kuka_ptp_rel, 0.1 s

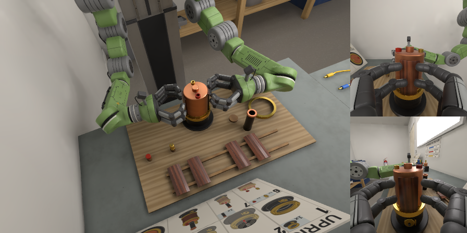R joints 15 -19 53 70 132 -116 54, 484 -44 126, 16 99 3, 99 -16 -1, 47, tips 18 -32 130, 18 31 130, -18 31 130, -18 -31 130. L joints 10 -2 60 37 148 -141 61, 497 33 126, -16 -99 3, -99 16 1, 24, tips 18 20 130, 18 -20 130, -18 -9 130, -18 19 130. Torso joints 619. Base. Camera 880 -155 620, -58 10 -81, 35 93 -13

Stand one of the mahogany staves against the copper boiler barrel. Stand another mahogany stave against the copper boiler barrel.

R: GRIP(46.8)
L: PTP_REL {A1 -0.01, A2 -0.05, A3 0.04, A4 0.04, A5 -0.02, A6 0.03, A7 0.00}
L: GRIP(15.8)
L: SET_thumb({thumb_x 0.0, thumb_y -1.7, thumb_z -0.7})
L: SET_index({index_x 0.0, index_y 0.9, index_z 0.2})
L: SET_middle({middle_x 0.0, middle_y 1.5, middle_z 0.5})
L: SET_ring({ring_x 0.0, ring_y -1.3, ring_z 0.3})
